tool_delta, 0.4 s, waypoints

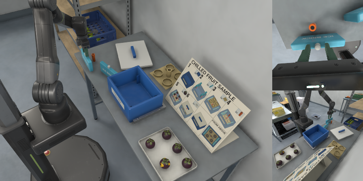R -334 1028 1267, 0 100 0, 45 0 -89, 42. Base. Camera 1130, 0 74 67, 100 0 0

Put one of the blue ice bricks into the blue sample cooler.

R500501504500500500460 B500500500
